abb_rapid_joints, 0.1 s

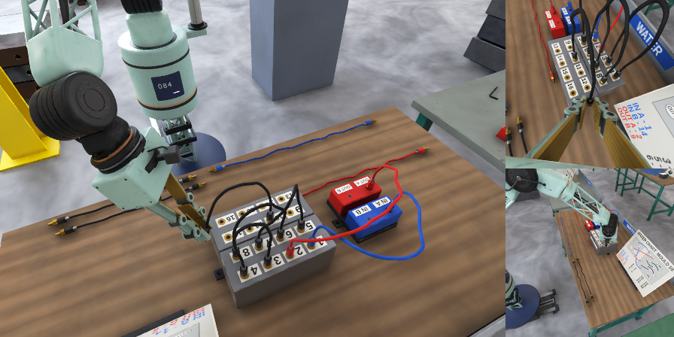R joints 13 50 80 32 47 -95, 988 -95 161, 21 35 -91, 86 -51 0, 16. Torso joints 153. Base. Camera 1355 -116 721, -63 26 -73, 41 91 -3
MoveAbsJ [13.5,50.2,80.5,32.2,46.6,-94.9], vmax, fine, tool0;
g_MoveTo 16.2;
Set_torso [152.8];
Set_base [0.0,0.0,0.0];

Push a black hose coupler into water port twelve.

MoveAbsJ [14.1,49.5,82.9,45.0,47.0,-103.3], vmax, fine, tool0;
g_MoveTo 0.0;
Set_base [-0.1,-0.1,0.0];
